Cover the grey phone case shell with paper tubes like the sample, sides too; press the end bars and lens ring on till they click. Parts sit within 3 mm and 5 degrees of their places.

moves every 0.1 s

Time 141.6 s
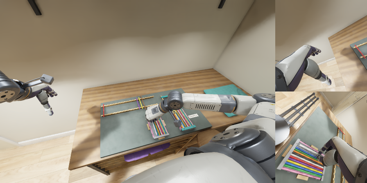C545 R522641324506599516402509485000t515537624i516555625m507544572r490540564l479540558e619573301 L402589317500600500544500410096t515512623i521394624m504394625r487393622l472396602e365552227

hold
hold
hold
R500502501499499500500
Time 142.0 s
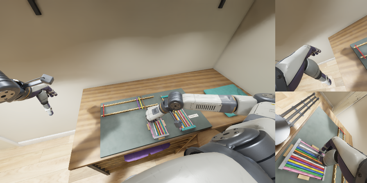C545 R522642324506599516402509484000t515537624i516555625m507544572r490540564l479540558e619572301 L402589317500600500544500410096t515512623i521394624m504394625r487393622l472396602e365552226

R500504501
R501506500
R501507499
R501505497
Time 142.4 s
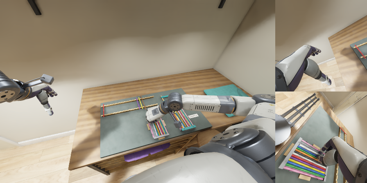C545 R523644324506599515402509484000t515537624i516555625m507544572r490540564l479540558e619573301 L402589317500600500544500410096t515512623i521394624m504394625r487393622l472396602e365552226

R501502496501500500500t501501500i500499500m500500499
Rt500501500
Rt500499500i500501500m500500501
Rt500498500i500502500m500500501
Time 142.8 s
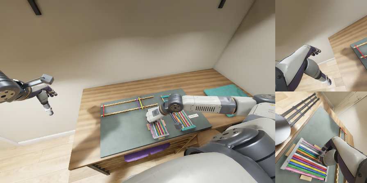C545 R523644323506599516402509484000t515537624i516555626m507544572r490540564l479540558e619573301 L402589317500600500544500410096t515512623i521394624m504394625r487393622l472396602e365552226

hold
Ri500501500
Rt500501500i499502500
hold
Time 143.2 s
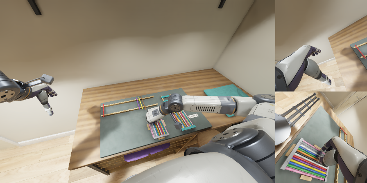C545 R523644323506599516402509484000t515536624i516557625m507544572r490540564l479540558e619573301 L402589317500600500544500410096t515512623i521394624m504394625r487393622l472396602e365552226

Ri500501500r500500501
Rt500499500m500500501l500500501
Rr500500502
Ri500501500
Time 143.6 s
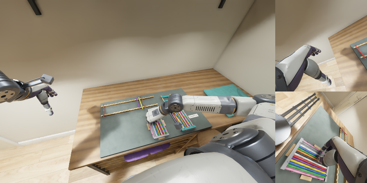C545 R523644323506599516402509484000t515535624i516558625m507544573r490540565l479540559e619573301 L402589317500600500544500410096t515512623i521394624m504394625r487393622l472396602e365552226

Rm500500501
hold
Rl500499501
R500497501
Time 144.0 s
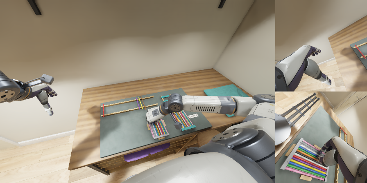C545 R523644323506599516402509484001t515535624i516559625m507544574r490540566l478539559e619573301 L402589317500600500544500410096t515512623i521394624m504394625r487393622l472396602e365552226

R499490503
R496484511
R489486529498500501500
R482491546495500502500
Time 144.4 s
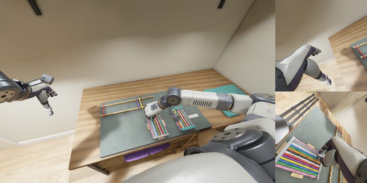C545 R520639331505599514402508484001t515535624i516559625m507544574r490540566l478539560e617574303 L402589317500600500544500410096t515512623i521394624m504394625r487393622l472396602e365552227

R478496554494499502500
R477499555494499502500
R478500554495499502500
R479500553495499502500
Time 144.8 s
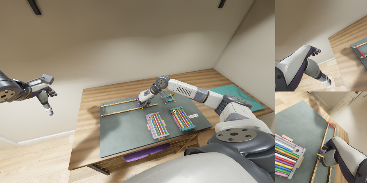C545 R510638353502600505402503481001t515535624i516559625m507544574r490540566l478539560e602588313 L402589317500600500544500410096t515512623i521394624m504394625r487393622l472396602e365552226

R479501553495499502500
R481504549496499502500
R488510532498500501500
R494512517
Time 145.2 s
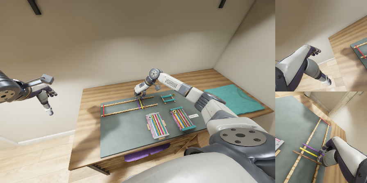C545 R503641370500600499402500480001t515535624i516559625m507544574r490540566l478539560e585593321 L402589317500600500544500410096t515512623i521394624m504394625r487393622l472396602e366552226

R498508506501500500500
hold
R501501500
hold
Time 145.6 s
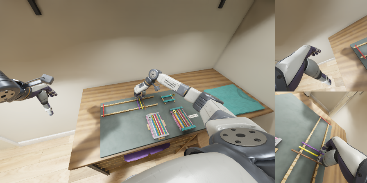C545 R502642371500600500402500480001t515535624i516559625m507544574r490540566l478539560e583594322 L402589317500600500544500410096t515512623i521394624m504394625r487393622l472396602e365552227

hold
R500505500
R500510500
R500510500
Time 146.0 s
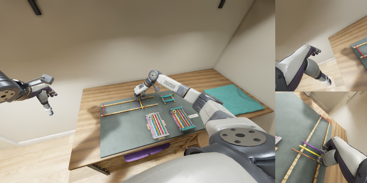C545 R502645371500600500402500480001t515535624i516559625m507544574r490540566l478539560e583595322 L402589317500600500544500410096t515512623i521394624m504394625r487393622l472396602e365552226

R500507500
R500504500
R500502500
hold
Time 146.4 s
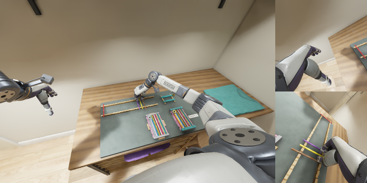C545 R502646371500600500402500480001t515535624i516558625m507544574r490540566l478539560e583596321 L402589317500600500544500410096t515512623i521394624m504394625r487393622l472396602e365552226

R500501500t500504500i500496500
hold
Ri500495500
Rt501500500i500498500
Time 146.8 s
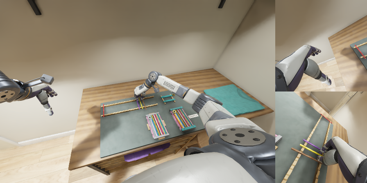C545 R502646371500600500402500480000t515538624i516556626m507544574r490540566l478539560e583596321 L402589317500600500544500410096t515512623i521394624m504394625r487393622l472396602e365552226

Rt500501499i500498499m500500499r500500499l501501499
Rm500500498r500500498l501501498
Rt500504499i500497499
hold
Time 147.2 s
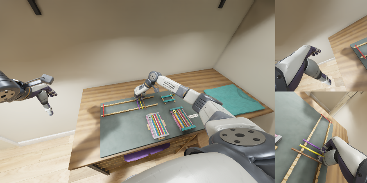C545 R502646371500600500402500480000t515538624i516555626m507544572r490540564l479540558e583596321 L402589317500600500544500410096t515512623i521394624m504394625r487393622l472396602e365552226

Rm500499499r500500499l500500499
R500498500t501502500
R501491499e504494503
R502482495
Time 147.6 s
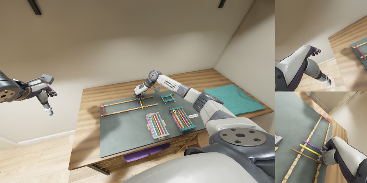C545 R503645371500600500402500480000t515537624i516555626m507543572r490540564l479540557e583595322 L402589317500600500544500410096t515512623i521394624m504394625r487393622l472396602e365552226

R508480479502500499500
R514484460504501499500
R519491448505501498500
R520497446504501498500
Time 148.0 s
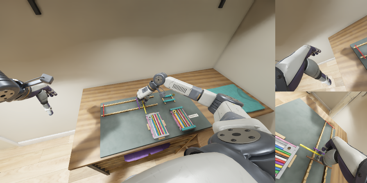C545 R509638354502600506402504481000t515537625i516555626m507543572r490540563l479540557e597590316 L402588317500600500544500410096t515512623i521394624m504394625r487393622l472396602e365552227

R520500446504501498500
R520501445505501498500
R519501446505501498500
R518502449505501498500
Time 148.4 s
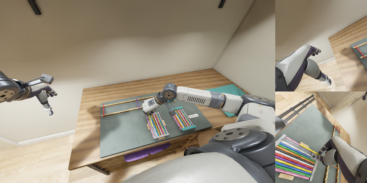C545 R517638334505599513402507483000t515537625i516555626m507543572r490540563l479540557e614580305 L402588317500600500544500410096t515512623i521394624m504394625r487393622l472396602e365552226

R513506463503501498500
R507510479
R503508491
hold
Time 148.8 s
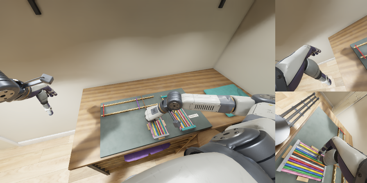C545 R521641323507599516402509485000t515537625i516555626m507543572r490540563l479540557e619574301 L402588317500600500544500410096t515512623i521394624m504394625r487393622l472396602e365552226

hold
hold
R500501501498497500500
R500502501497495499500t499503499
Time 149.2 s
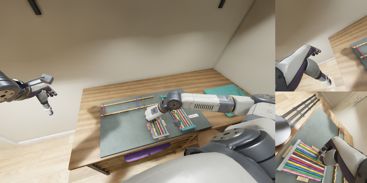C545 R521641324507599514402509482000t515537625i516555626m507543572r490540563l479540557e618574302 L402588317500600500544500410096t515512623i521394624m504394625r487393622l472396602e365552227

R500502501
R500503500
R500505499
R500506499
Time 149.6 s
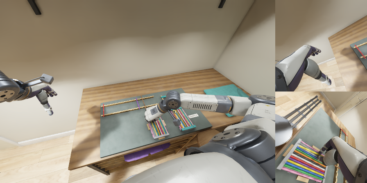C545 R521643323507599513403510480000t514538624i516555626m507543572r490540563l479540557e617576302 L402588317500600500544500410096t515512623i521394624m504394625r487393622l472396602e365552227

R501504498
R501502497501500500500i500498499
R501501497t500501500i500499500
Rt500499500i500501500
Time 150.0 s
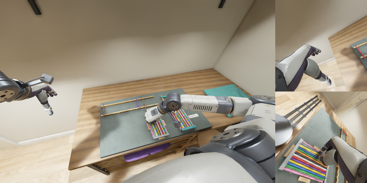C545 R522644322507599514403510480000t514537625i516555626m507543572r490540563l479540557e618575302 L402588317500600500544500410096t515512623i521394624m504394625r487393622l472396602e365552226

Rt500497500i500503500
hold
hold
Rt500498500i499503500
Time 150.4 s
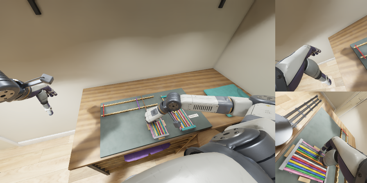C545 R522644322507599514403510480000t514535624i516556625m507543572r490540563l479540557e618575302 L402588317500600500544500410096t515512623i521394624m504394625r487393622l472396602e365552226

Ri499503501
Ri499503501
Rt500498500i499503501
Ri499504501
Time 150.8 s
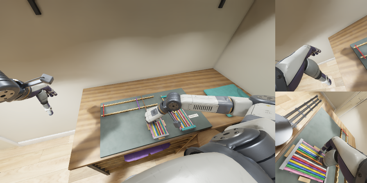C545 R522644322507599514403510480001t514534624i516557625m507543572r490540563l479540557e618575302 L402588317500600500544500410096t515512623i521394624m504394625r487393622l472396602e365552226

Rt500500501
Rt500501500
Ri499505501
hold
R499499500
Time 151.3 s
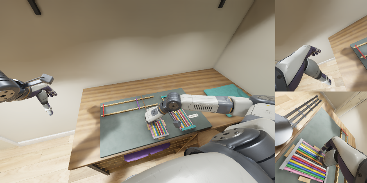C545 R522644322507599514403510480001t514535624i516557625m507543572r490540563l479540557e618575302 L402588317500600500544500410096t515512623i521394624m504394625r487393622l472396602e365552226

R498492501i499505501
R492486503i499505501
R477486509499500501500t501500500i500500499m500500501r500500501l500500501
R462490514498500501500i501498499m500500502r500500502
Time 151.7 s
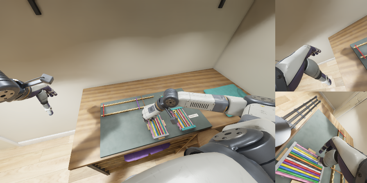C545 R515639325506599513402509480002t514535624i515561626m507543572r490540564l478540558e615579304 L402588317500600500544500410096t515512623i521394624m504394625r487393622l472396602e365552227

R454495518497500501500i501497499l500500502e460540524
R451498519498500501500i500498500
R451499519498500501500m499500501r500500501
R451500518498500501500
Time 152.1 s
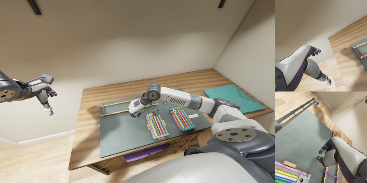C545 R497638331505599510402507480001t515535624i516559625m507543574r490540566l478540559e596594313 L402589317500600500544500410096t515512623i521394624m504394625r487393622l472396602e366552226

R451500518498501502500
R451500519498501502500
R451500519498500501500
R452500519498500501500
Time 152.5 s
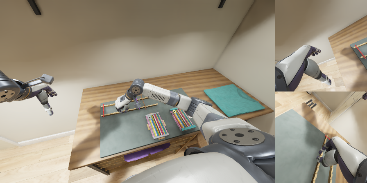C545 R473638340504600506402505480001t515535624i516558626m506543574r490540566l478540559e575601321 L402588317500600500544500410096t515512623i521394624m504394625r487393622l472396602e365552226

R452500518498500502500
R452499518498500502500
R451499519498500502500
R452500519498500502500
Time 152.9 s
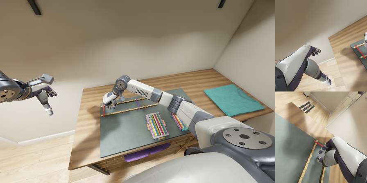C545 R453638347502600502402502479001t515535624i516558626m506543574r490540566l478540559e553602325 L402588317500600500544500410096t515512623i521394624m504394625r487393622l472396602e365552226

R453502518
R457505516499501502500
R471509511
R485511506500500501500
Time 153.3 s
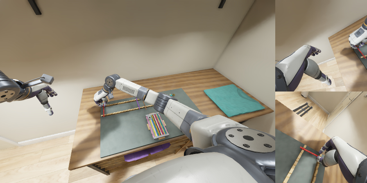C545 R437641352500600500402500480001t515535624i516558626m506543574r490540566l478540559e535599326 L402589317500600500544500410096t515512623i521394624m504394625r487393622l472396602e366552226

R496507503
R500503501
hold
hold
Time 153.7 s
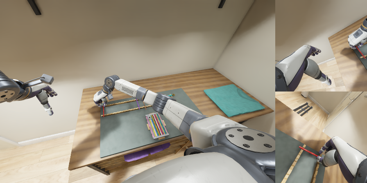C545 R437642353500600500402500479001t515535624i516558626m506543574r490540566l478540559e533599325 L402588317500600500544500410096t515512623i521394624m504394625r487393622l472396602e365552226

R500505501
R501510501
R501511500
R500507500
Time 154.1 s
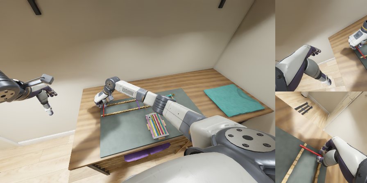C545 R437645353500600500402500480001t515535624i516558626m506543574r490540566l478540559e533600324 L402588317500600500544500410096t515512623i521394624m504394625r487393622l472396602e365552226

R499504500
hold
R500501500
Rt500504500i500495500
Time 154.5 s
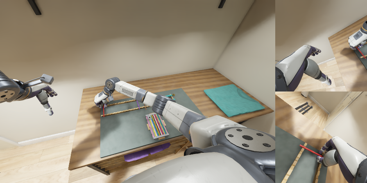C545 R437646353500600500402500479001t515535624i516558626m506543574r490540566l478540559e533600324 L402588317500600500544500410096t515512623i521394624m504394625r487393622l472396602e366552226

hold
Rt500504500i501494500
Rt500501500i500497500
Rt500501499i500497498m500500499r500500499
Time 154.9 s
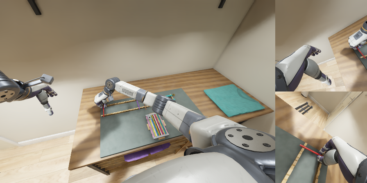C545 R437646353500600500402500480000t515537625i516555626m506543574r490540566l478540559e533600324 L402588317500600500544500410096t515512623i521394624m504394625r487393622l472396602e365552226

Ri501497498m500500498r500500498l501500499
Rt501502499
Ri500499500l501500498
Rl500500499
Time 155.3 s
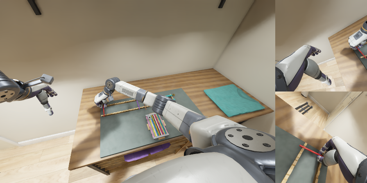C545 R437646353500600500402500480000t515537624i517554625m506543572r490540564l479540558e533600324 L402588317500600500544500410096t515512623i521394624m504394625r487393622l472396602e365552226

R500498500m500500499
R502490499
R506482498r500501499
R522481492501500499500
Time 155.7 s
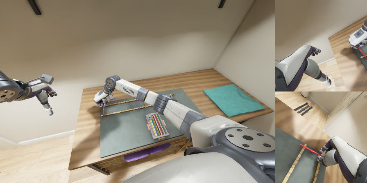C545 R439641352500600500402500480000t515537624i516554626m506543571r490541564l479540558e534600325 L402589317500600500544500410096t515512623i521394624m504394625r487393622l472396602e366552226

R539484485502501499500
R550492480503501499500
R554497479503501499500e558505495
R554500479502500498500e557501493
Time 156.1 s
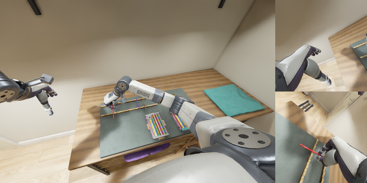C545 R460638345501600505402502481000t515537624i516554626m506543571r490541563l479540558e555602325 L402588317500600500544500410096t515512623i521394624m504394625r487393622l472396602e365552226

R554501479502500498500
R553501479502501498500
R553500479502501498500
R553500479502500499500
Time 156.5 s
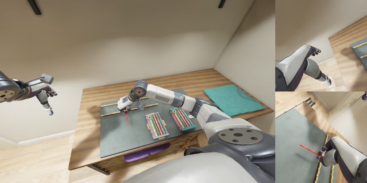C545 R483638336503600509402505482000t515537624i516554626m506543571r490541563l479540558e579601319 L402588317500600500544500410096t515512623i521394624m504394625r487393622l472396602e365552226

R554501479502500498500
R553500480502501498500
R552500480503501498500
R553501479503500498500t500502500
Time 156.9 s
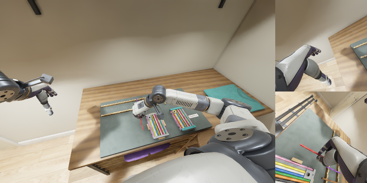C545 R506638328505599513402508483000t515537624i516554626m506543571r490541563l479540558e603591310 L402588317500600500544500410096t515512623i521394624m504394625r487393622l472396602e365552226

R550503480503500498500
R536507486
R521511492
R509508497
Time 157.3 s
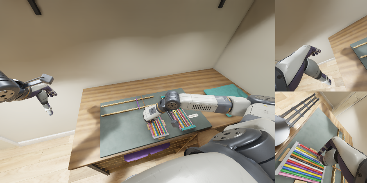C545 R519641323507599516402509484000t515537624i516554626m506543571r490541563l479540558e617577303 L402588317500600500544500410096t515512623i521394624m504394625r487393622l472396602e365552227

hold
hold
hold
R500501500499499500500
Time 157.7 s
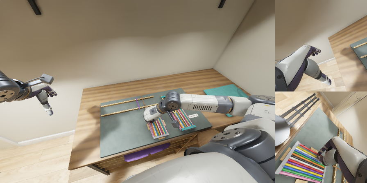C545 R519641323507599515402509484000t515537624i516554626m506543571r490541563l479540558e617576302 L402588317500600500544500410096t515512623i521394624m504394625r487393622l472396602e365552226

R500502500499497500500
R500502500
R500503500
R500505499
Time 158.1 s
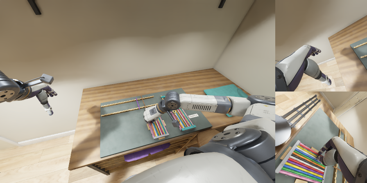C545 R519642323506599515402509481000t515537624i516554626m506543571r490541563l479540558e617576302 L402588317500600500544500410096t515512623i521394624m504394625r487393622l472396602e365552226

R500506498
R501505498
R501502498501501500500
R501500498t500501500i500499500
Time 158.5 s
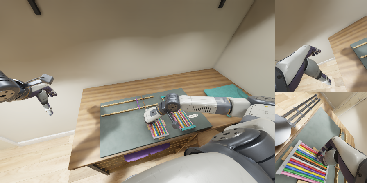C545 R520644322506599515402509482000t515537624i516554626m506543571r490541563l479540558e617577302 L402588317500600500544500410096t515512623i521394624m504394625r487393622l472396602e365552226

Rt500499500i500501500
Rt500497500i499503500
Ri500503500
Ri499504500
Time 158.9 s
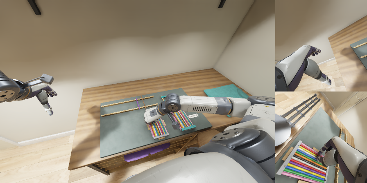C545 R520644322506599515402509482000t515535624i516557626m506543571r490541563l479540558e617577302 L402588317500600500544500410096t515512623i521394624m504394625r487393622l472396602e365552226

Rt501500500i500503500m500500501r500500501
hold
Rt500501500i500501500
Rm500500501r500500501l500500501
hold
Rm500500501r500500501l500500501
Rm500500501r500499501
R500499500t500494500i499505500l501500501
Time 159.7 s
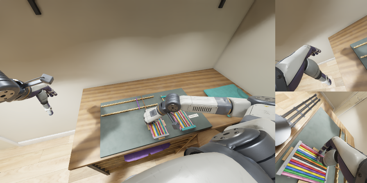C545 R520644322506599515402509482001t515535624i516559626m506543573r490541565l478540559e617577302 L402588317500600500544500410096t515512623i521394624m504394625r487393622l472396602e365552226

R500493500t500482500i499517500
R502485503t500471500i499528500r500500501
R512482515499499500500t500464500i499536500
R523484528497498501500t500469499i500531498
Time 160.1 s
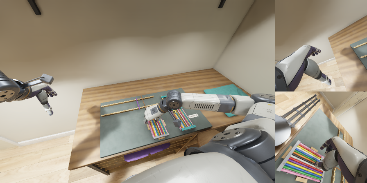C545 R522639324506599515402509481042t515508625i515586627m506543574r490540566l479540559e619572302 L402588317500600500544500410096t515512623i521394624m504394625r487393622l472396602e366552227

R530490537496498502500t500479498i501519497
R532496540496498503500
R532500540496498502500
R533501540496498502500
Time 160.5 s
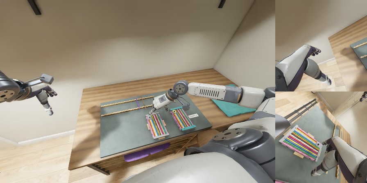C545 R534636340503600509403505478071t515488623i515605624m506543574r490540566l479540559e621565301 L402588317500600500544500410096t515512623i521394624m504394625r487393622l472396602e365552226

R533500541496498502500
R533500541496498502500
R532500540497498502500
R533501540497498502500
